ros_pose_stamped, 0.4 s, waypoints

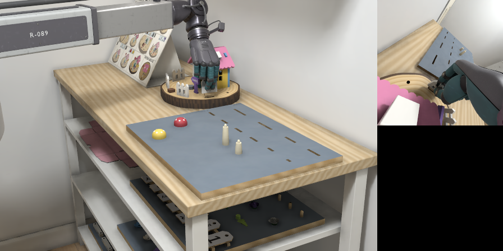R 737 16 68, -2 7 -100, -15 -99 -7, 0, tips 15 39 122, 23 55 121, 6 53 123, -8 28 64, -17 31 56. Base. Camera 16 -1266 505, 42 83 -36, 89 -46 -3
pose: {position: {x: 0.7367, y: 0.0155, z: 0.0680}, orientation: {x: -0.996, y: 0.077, z: 0.011, w: 0.036}}
gripper: {position: 0.0000}
thumb: {thumb_x: 0.0146, thumb_y: 0.0395, thumb_z: 0.1217}
index: {index_x: 0.0232, index_y: 0.0547, index_z: 0.1211}
middle: {middle_x: 0.0060, middle_y: 0.0530, middle_z: 0.1234}
ring: {ring_x: -0.0077, ring_y: 0.0283, ring_z: 0.0643}
little: {little_x: -0.0168, little_y: 0.0308, little_z: 0.0564}
base: {forward: 0.0000, left: 0.0000, turn_left: 0.000}

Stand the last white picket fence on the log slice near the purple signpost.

pose: {position: {x: 0.7364, y: 0.0152, z: 0.0629}, orientation: {x: -0.996, y: 0.075, z: 0.014, w: 0.035}}
thumb: {thumb_x: 0.0150, thumb_y: 0.0567, thumb_z: 0.1138}
index: {index_x: 0.0218, index_y: 0.0478, index_z: 0.1192}
middle: {middle_x: 0.0051, middle_y: 0.0434, middle_z: 0.1182}
ring: {ring_x: -0.0079, ring_y: 0.0284, ring_z: 0.0632}
little: {little_x: -0.0168, little_y: 0.0310, little_z: 0.0572}
base: {forward: 0.0000, left: 0.0002, turn_left: 0.000}
